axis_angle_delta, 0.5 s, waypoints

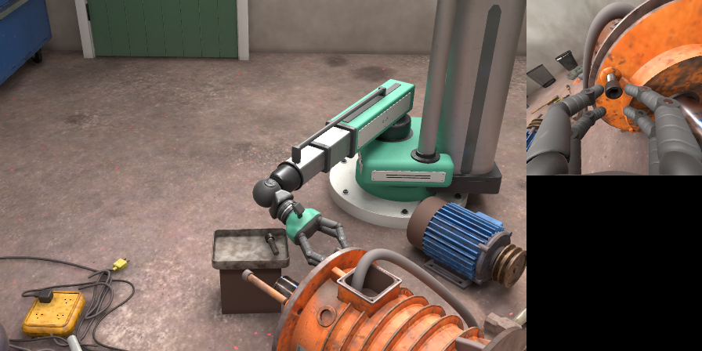R 253 742 276, -71 66 -27, 70 60 -37, 28, tips 19 -22 147, 18 22 147, -18 21 147, -18 -21 147. Camera 349 1907 1184, 6 -86 -51, -100 -6 -1

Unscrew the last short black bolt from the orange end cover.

position: -1.0 -0.5 1.3; rotation: -0.68 0.70 -0.24 59.6; gripper: 2.9; thumb: -0.1 -0.1 0.0; index: 0.0 0.0 0.0; middle: 0.0 0.1 0.0; ring: 0.0 -0.2 0.0
